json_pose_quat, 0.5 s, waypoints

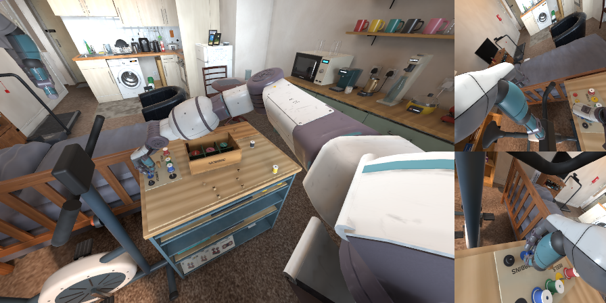R 821 -171 59, 0 0 -100, 89 47 0, 11, tips 21 40 153, 33 69 154, 9 74 155. L 831 -41 492, 0 0 -100, -100 0 0, 119, tips 22 14 152, 30 -130 154, 6 -130 154. Camera 179 -62 621, 52 -56 -64, -73 -68 0
{"right": {"position": [0.821, -0.171, 0.059], "rotation": [0.000, 0.517, 0.856, 0.000], "gripper": 0.011, "thumb": [0.021, 0.040, 0.153], "index": [0.033, 0.069, 0.154], "middle": [0.009, 0.074, 0.155]}, "left": {"position": [0.831, -0.041, 0.492], "rotation": [0.001, -0.708, 0.707, -0.001], "gripper": 0.119, "thumb": [0.022, 0.014, 0.152], "index": [0.030, -0.130, 0.154], "middle": [0.006, -0.130, 0.154]}}

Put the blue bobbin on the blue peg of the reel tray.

{"right": {"position": [0.825, -0.171, 0.050], "gripper": 0.000, "thumb": [0.020, 0.044, 0.152], "middle": [0.009, 0.070, 0.153]}}
